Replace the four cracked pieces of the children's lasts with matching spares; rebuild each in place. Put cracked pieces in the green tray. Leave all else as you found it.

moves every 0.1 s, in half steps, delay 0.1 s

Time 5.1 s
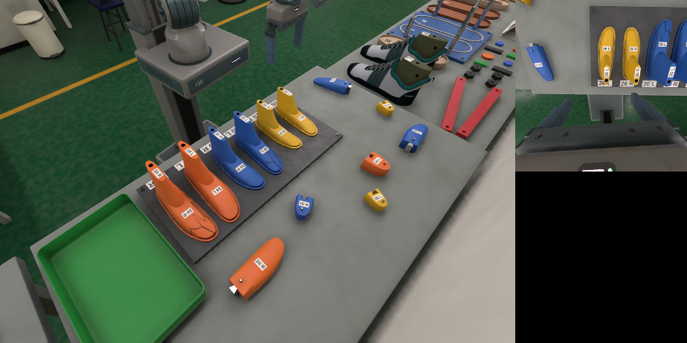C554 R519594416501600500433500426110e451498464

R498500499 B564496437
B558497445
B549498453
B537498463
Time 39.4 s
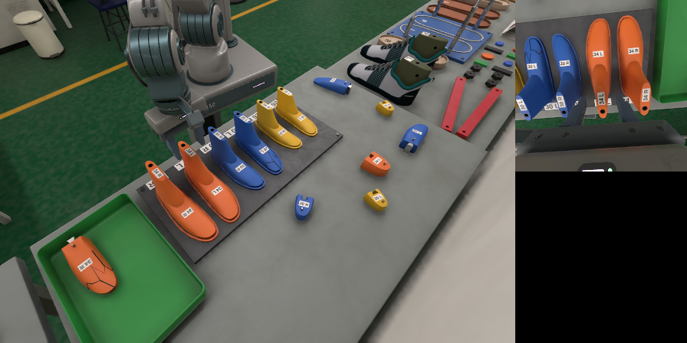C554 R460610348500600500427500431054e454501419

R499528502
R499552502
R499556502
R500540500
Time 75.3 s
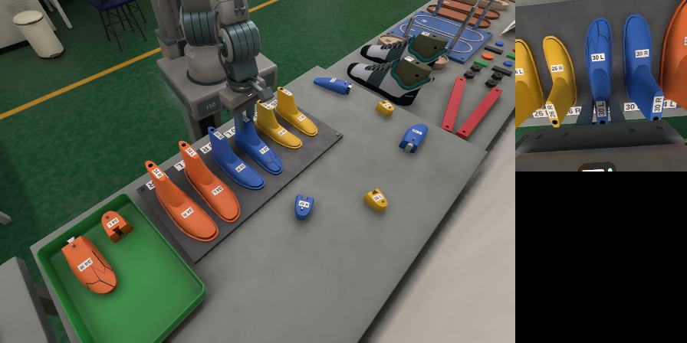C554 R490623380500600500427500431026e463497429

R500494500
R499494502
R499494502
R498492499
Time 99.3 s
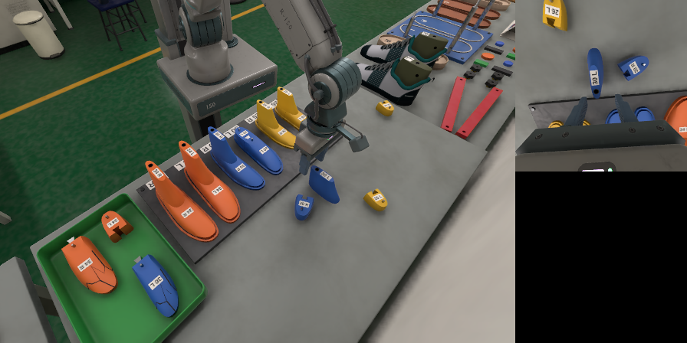C554 R532624346499600501427500432051e484516399

R539500472
hold
hold
hold
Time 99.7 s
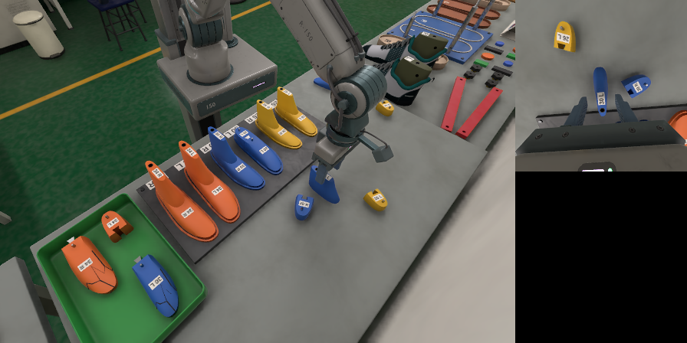C554 R541624340500600500427500431051e489522395

R500500500
hold
R500500500
hold
R500504500
R500524500
R499546502
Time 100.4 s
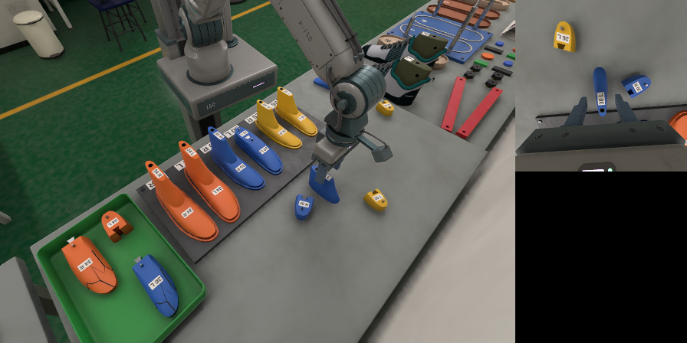C554 R541624340500600500427500431051e489522395

R499550502
R500536500
R500518500
hold
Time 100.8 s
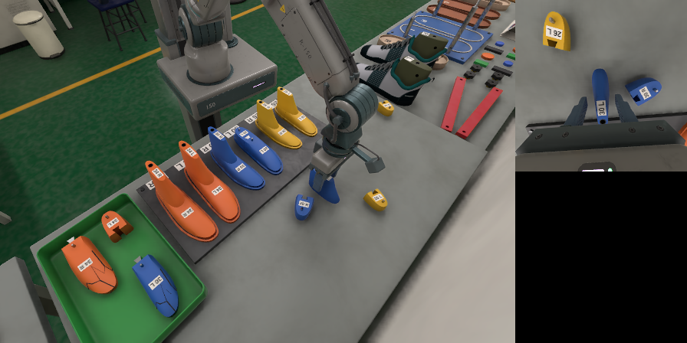C554 R541633340500600500427500431051e491525392

hold
R500498500500500500460
R500498500500500500460
R500500500500500500460
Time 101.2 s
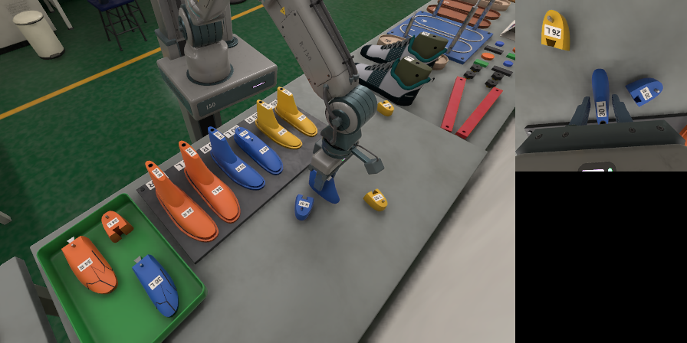C554 R541634340500600500427500431027e491526392

R500500500
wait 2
R494476504
R483454511
R460440532
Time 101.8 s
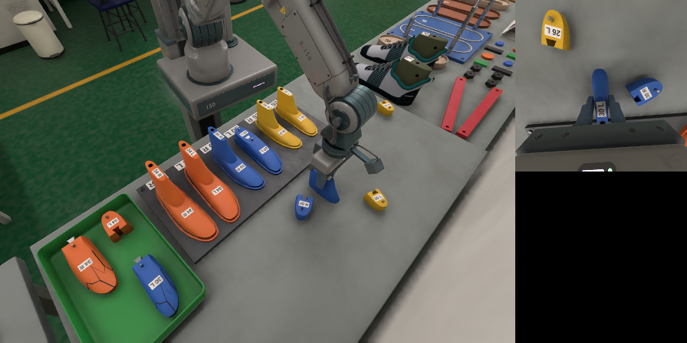C554 R541632340500600500427500431026e490525393

R436446548
R423458560
R417470564
R416480566
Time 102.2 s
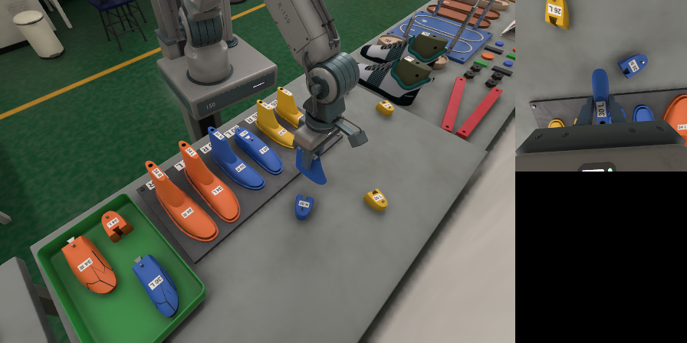C554 R529622349500600499427500431026e482513403

R415484566
R414486567502498501500
R414488567
R416490568
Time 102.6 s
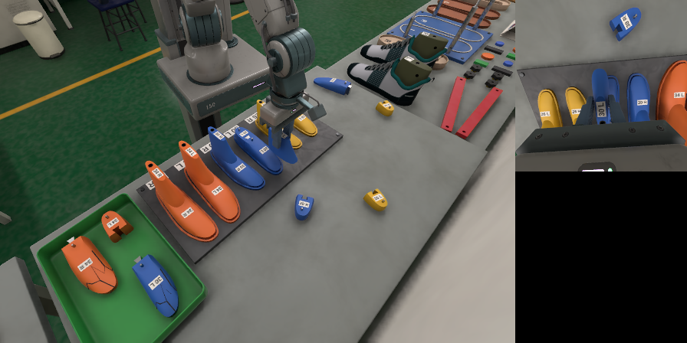C554 R512618363500600500428500431026e472503416

R416494566
R423502560
R436508550
R463506529
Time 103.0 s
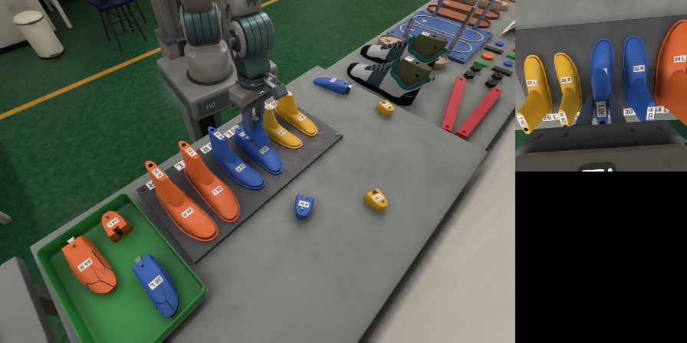C554 R497617375500600500428500431026e464497430

R487502510
hold
R500500500
hold
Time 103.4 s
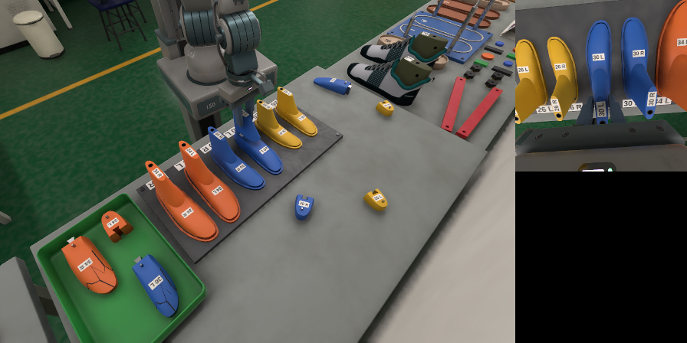C554 R490619380500600500428500431026e463496433

hold
hold
R501504498
R500510500
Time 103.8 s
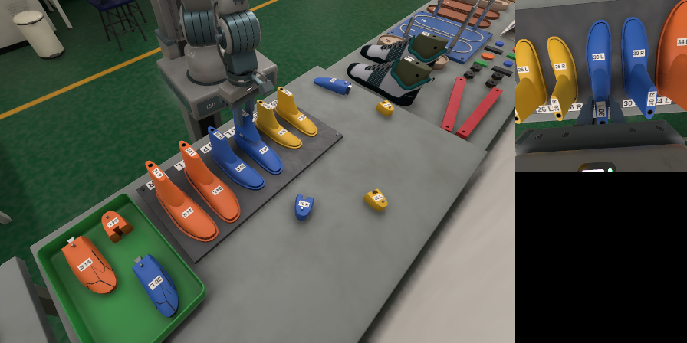C554 R490619380500600500428500431026e463496433

R500516500
R500518500
R500520500
R500520500501500498500
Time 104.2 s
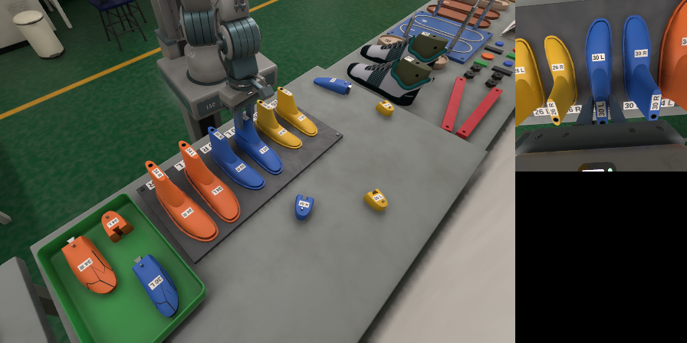C554 R490622380500600500428500431026e464497431

R500516500
hold
R499508502500500500500
hold
hold
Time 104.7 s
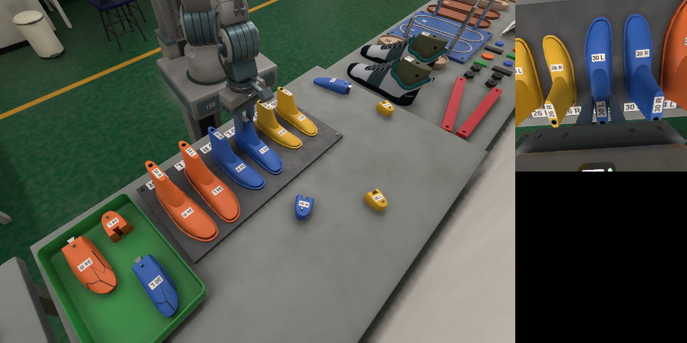C554 R490623380500600500428500431026e464497429

R500506500
R500502500500500500520
hold
hold
hold
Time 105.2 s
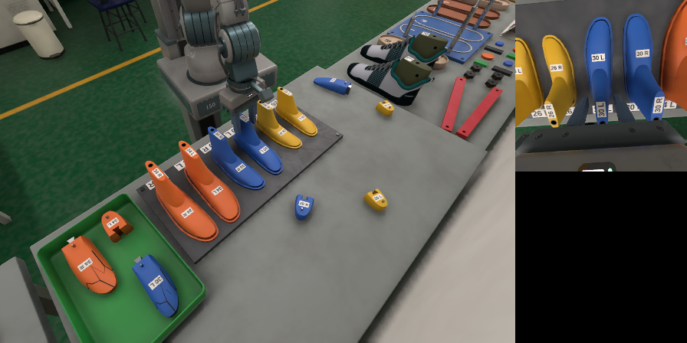C554 R490623380500600500428500431046e464498429

hold
hold
R500474500
R501448503
R515438517
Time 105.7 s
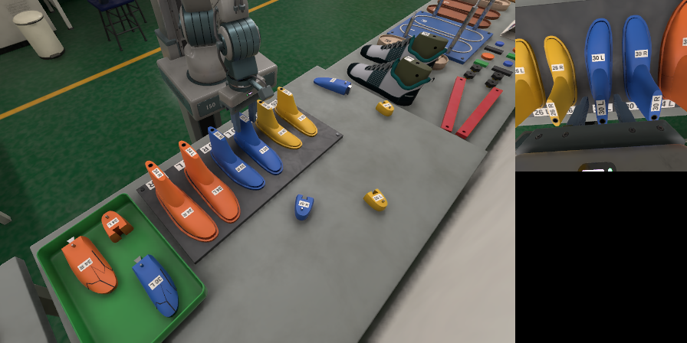C554 R490620380500600500428500431046e464497431

R534452535500500500503
R549482551
R556508560502502501500
R553522557
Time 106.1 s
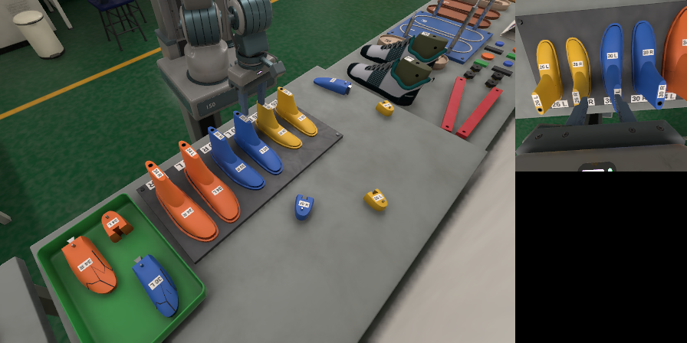C554 R497613388500600500428500431049e463495442

R547522546
R528514528
hold
R500500500
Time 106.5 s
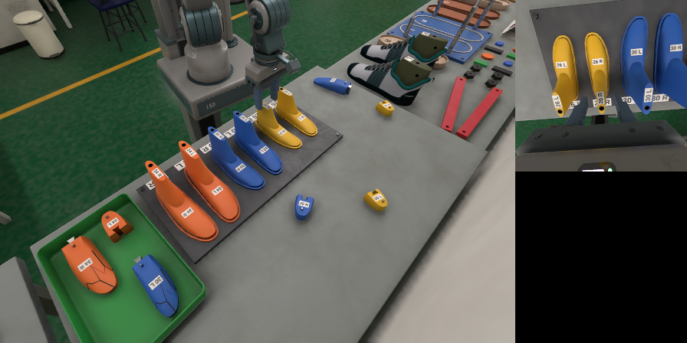C554 R505616396500600500427500431049e465495441

hold
hold
R500522500
R499542502
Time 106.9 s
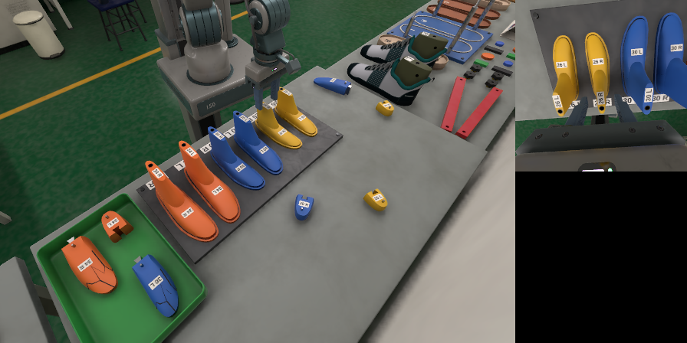C554 R505617396500600500427500431049e465495441

R499546502
R500534500
R500518500
hold
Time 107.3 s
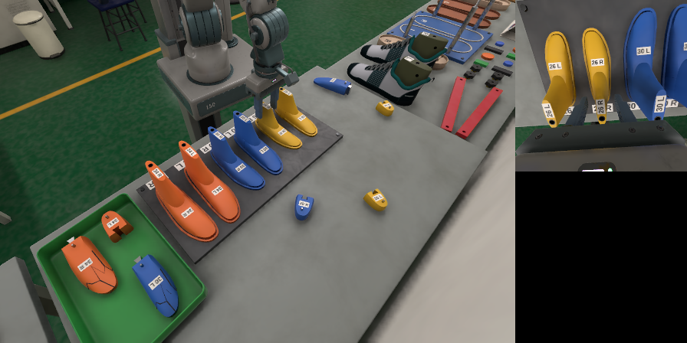C554 R505625396500600500427500431049e468497434

hold
R499498502498500499460
R500500500500500500460
R500500500500500500463
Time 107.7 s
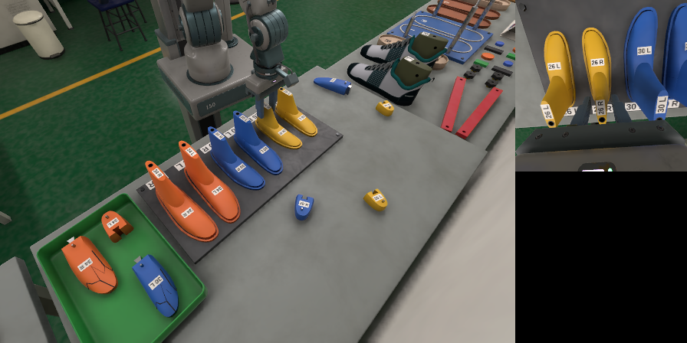C554 R505625396500600500427500431024e468497434

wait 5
R500498500
hold
R500496500
R500494500
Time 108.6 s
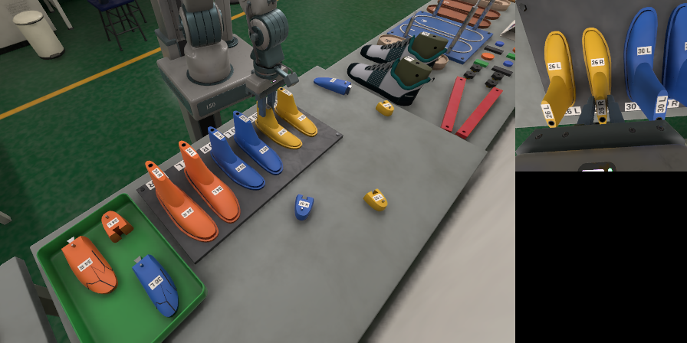C554 R505625396500600500427500431022e468497434

R500494500
R499494502
R499494502
R497492501
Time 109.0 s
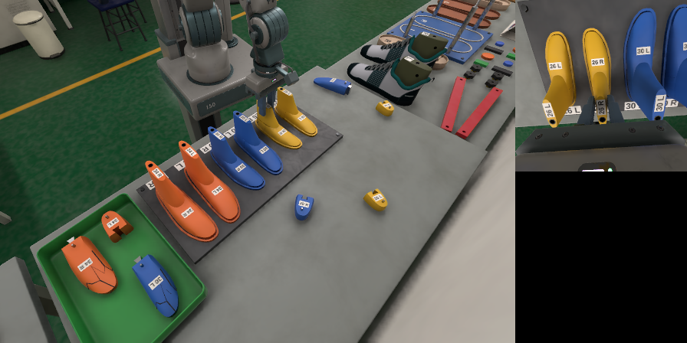C554 R505624396500600500427500431022e468496435

R498480499
R500470500
R500474500
R500490500
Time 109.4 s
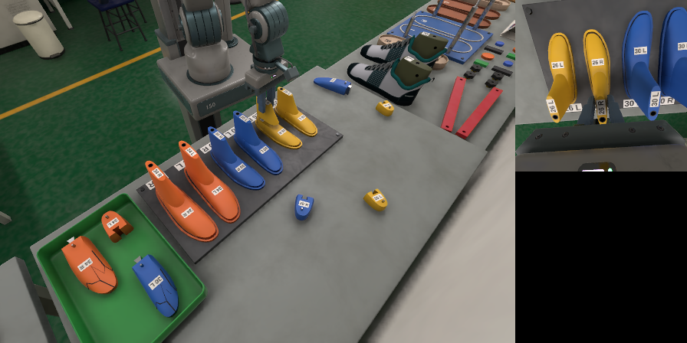C554 R505621396500600500427500431022e466496438

hold
hold
hold
R514470514
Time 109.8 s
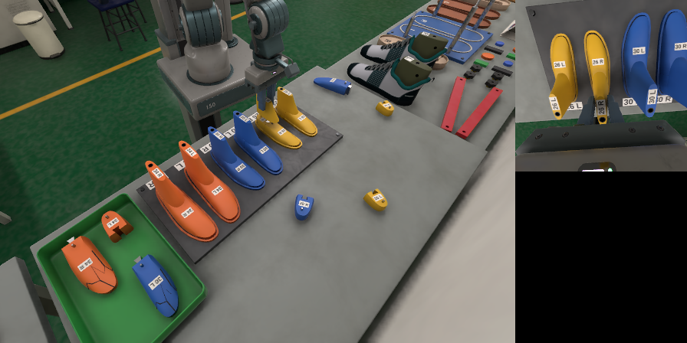C554 R505619396500600500427500431022e466495439

R533444530
R554442553
R570462568
R580480576
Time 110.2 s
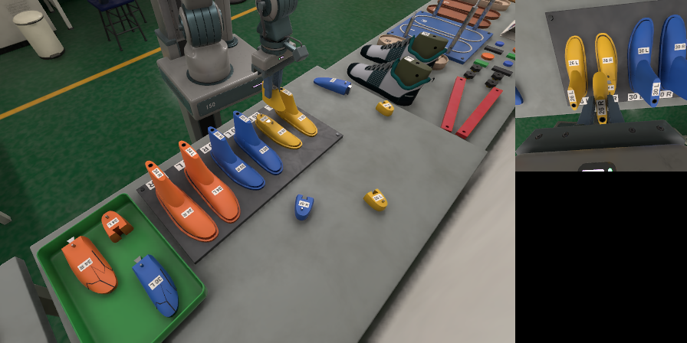C554 R511611402500600500427500431022e464494447

R583490579
R583506579
R580526576
R570554568e556516438
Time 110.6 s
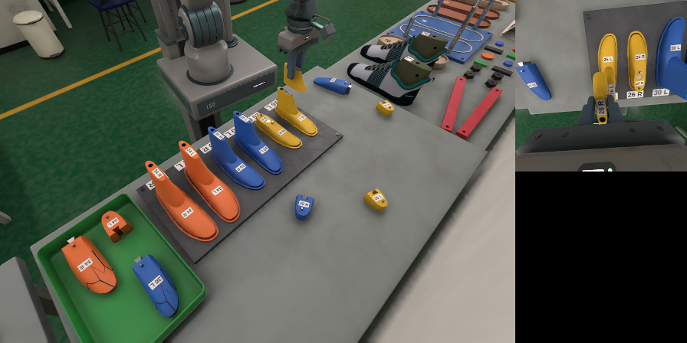C554 R528608418500600500427499431022e467494448

R556578556501498498500
R538594536
R522598521
R507578509
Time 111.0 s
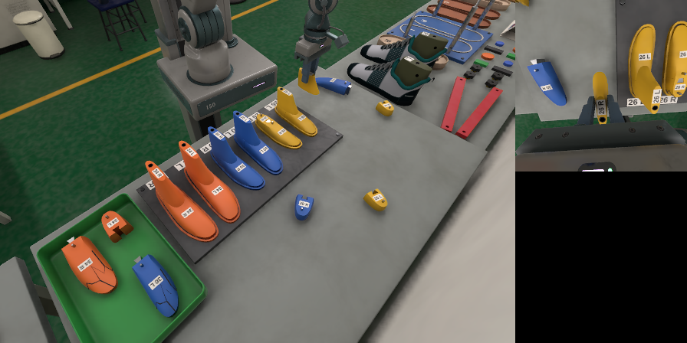C554 R539620429500600500428500431022e481499434

R500552504
R497522501
R500508500500500500520
hold
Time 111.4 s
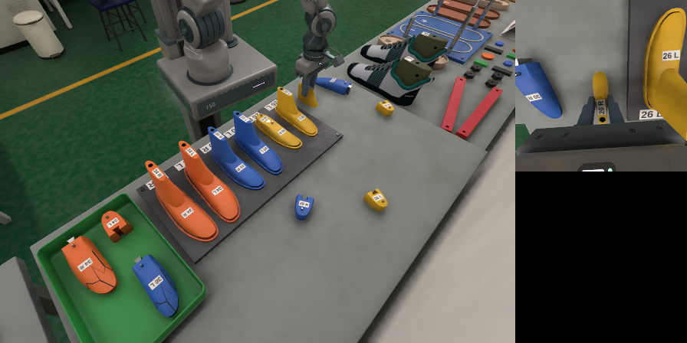C554 R541635431500600500428500431022e491504429

hold
hold
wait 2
R499468497
R496434494
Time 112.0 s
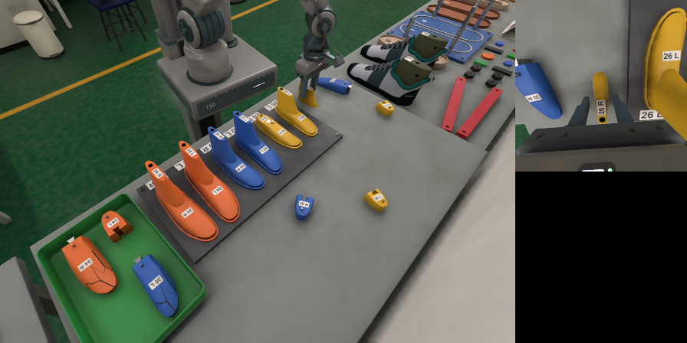C554 R541635431500600500428500431042e491504429

R481414482
R465420467500500500509
R447438449
R432460437
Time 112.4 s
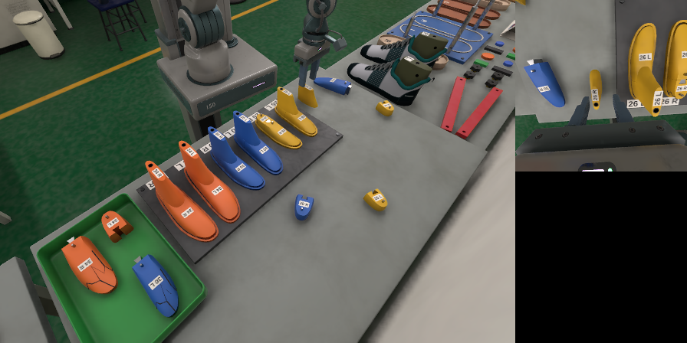C554 R537620427500600500428500431050e477498436

R424478430
R423490427
R423502427
R422514429
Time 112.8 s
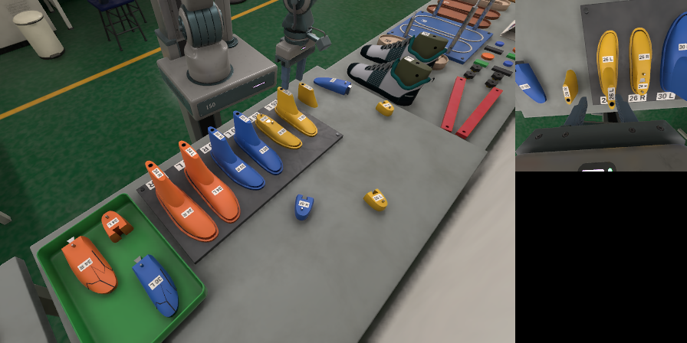C554 R525614415500600500428501431051e467495444

R427530433
R435548441
R455566457
R473570477
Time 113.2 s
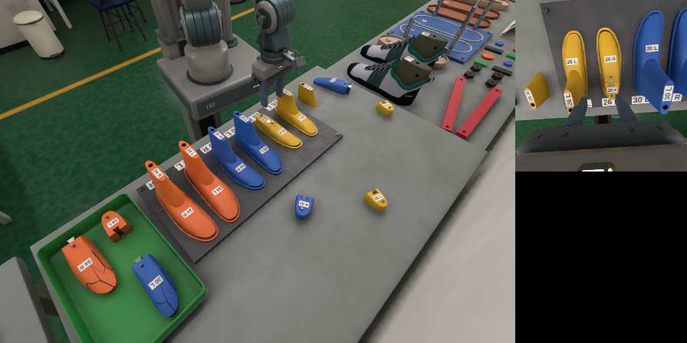C554 R508620400500600500428501431051e466496439

R490548492
hold
R500500500
hold
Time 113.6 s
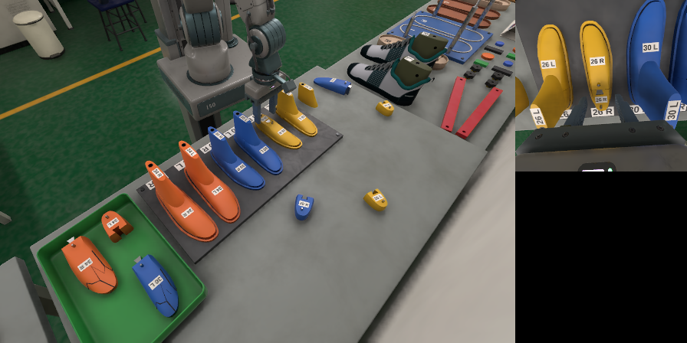C554 R504630396500600500428500431051e468498429

R500500500
hold
hold
R500516500500502500500
R501532498
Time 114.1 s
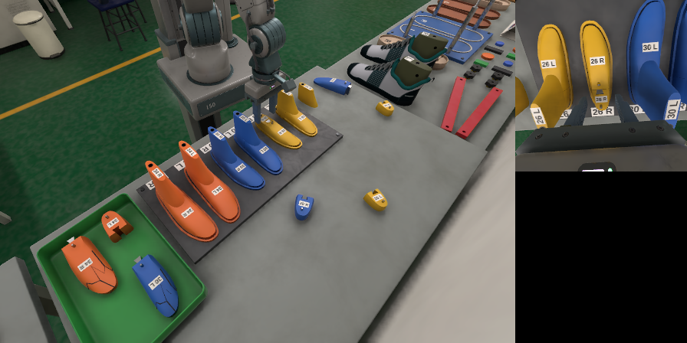C554 R504630396500600500428500431051e468498429

R501536498
R500528500
R499514502
hold
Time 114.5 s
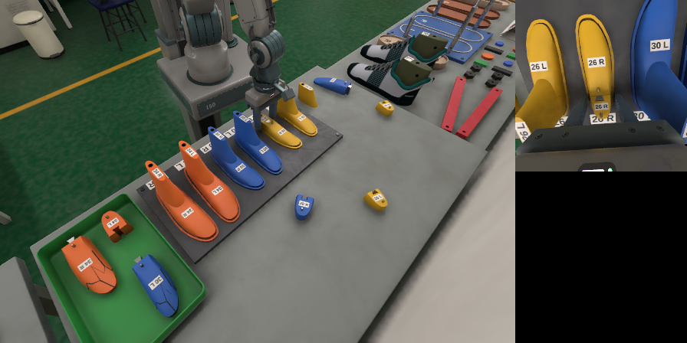C554 R504637396500600500427500431051e472501423

hold
R500500500500500500460
R500500500500500500460
R500500500500500500460
R500500500500500500490
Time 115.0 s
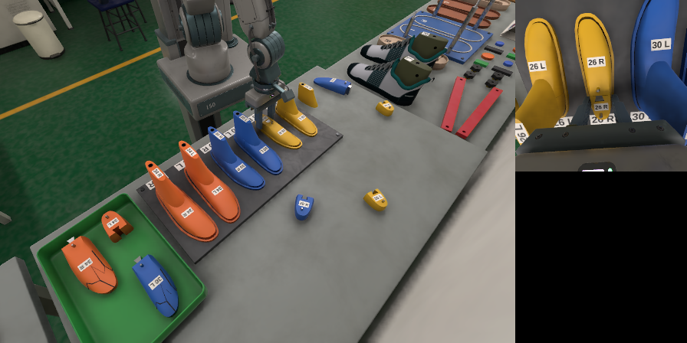C554 R504637396500600500427500431038e472501422

R500500500500500500490
R500500500500500500490
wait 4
R500498500
R500496500502500501500
R501494498
R501494498
hold
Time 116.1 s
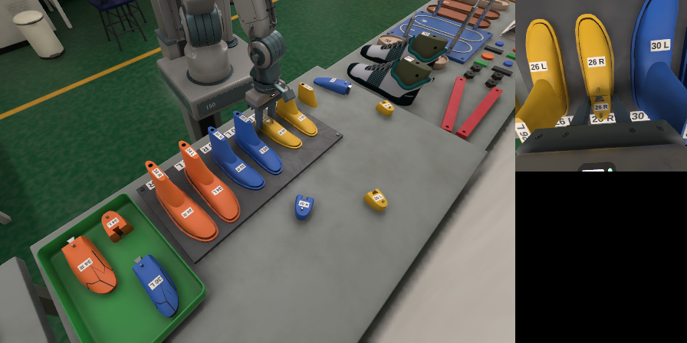C554 R504636396499600501427500431038e472501422

R499496502
R498496499
R498496499
R500496500
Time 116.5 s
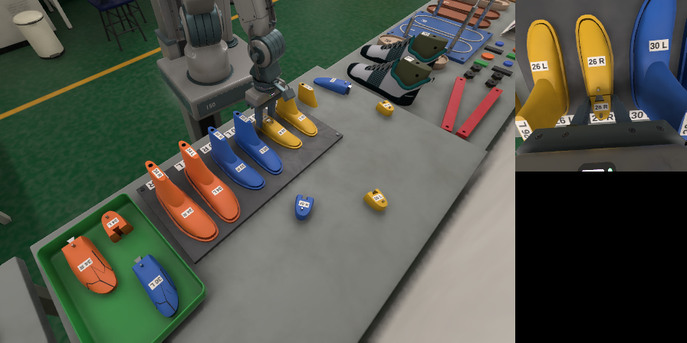C554 R504635396499600501427500431038e471500423

hold
R500496500
R500496500
R500496500
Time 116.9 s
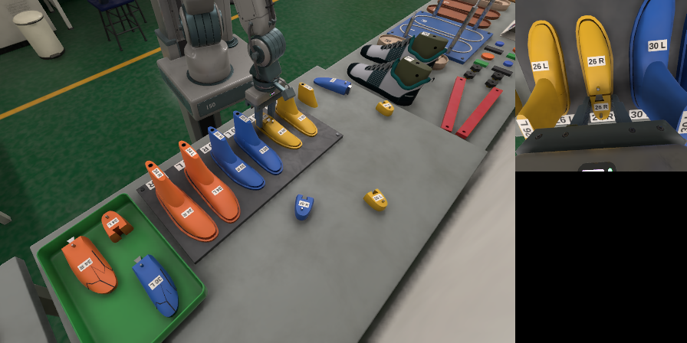C554 R504635396499600501427500432038e471500424

R500496500
R500496500
R500496500
R500496500
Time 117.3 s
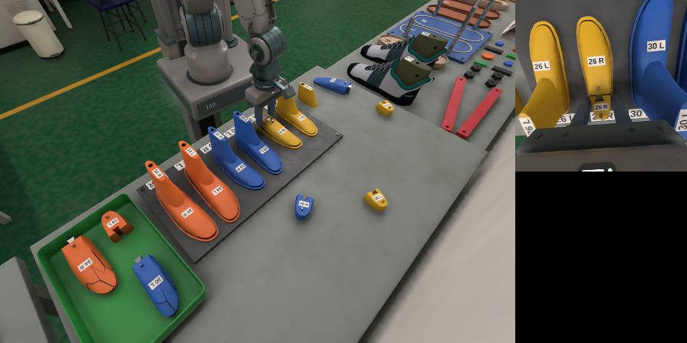C554 R504634396499600501427500431038e470500424

R500496500
R500496500
R500496500
R500496500
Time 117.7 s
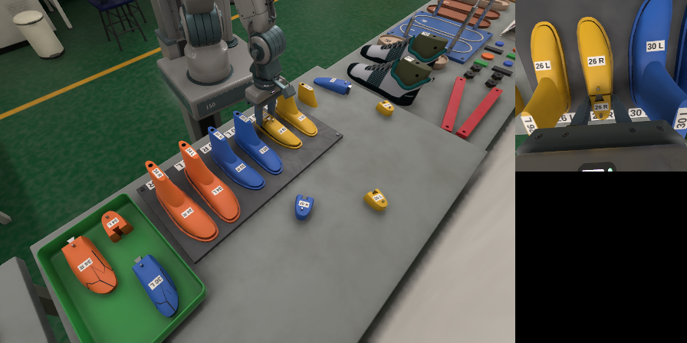C554 R504633396499600501427500431038e470500425

R500496500
R500496500
R501496498
R500496500
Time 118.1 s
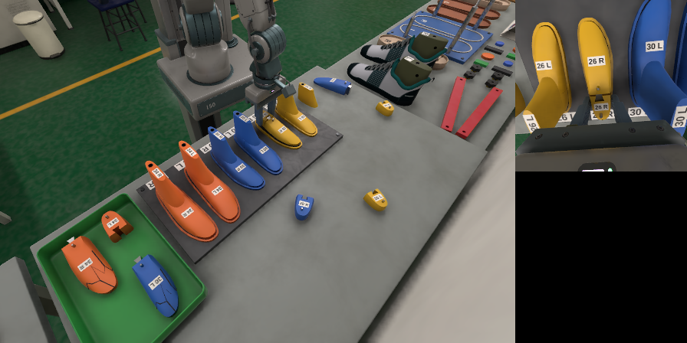C554 R504633396499600501427500431038e470499426

R500496500
R500496500
R500496500
R500496500
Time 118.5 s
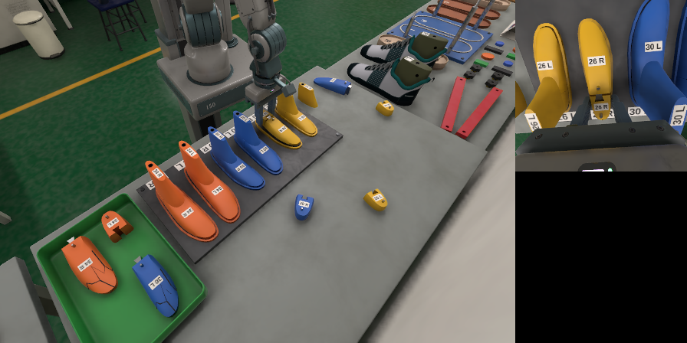C554 R504632396499600501427500431038e470499426

R498496499
R498496499
R500496500
R500496500
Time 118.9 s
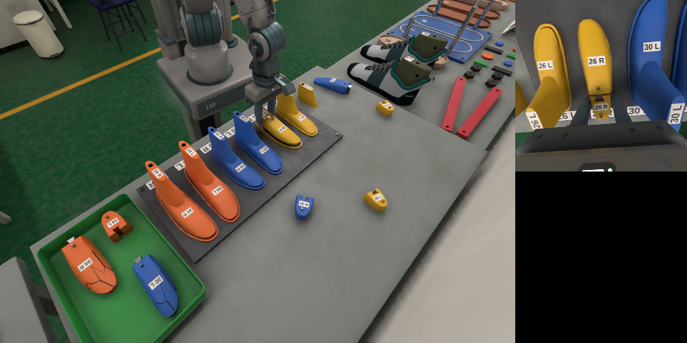C554 R504631396499600501427500431038e469499427

R500496500
R500496500
R500496500
R500496500
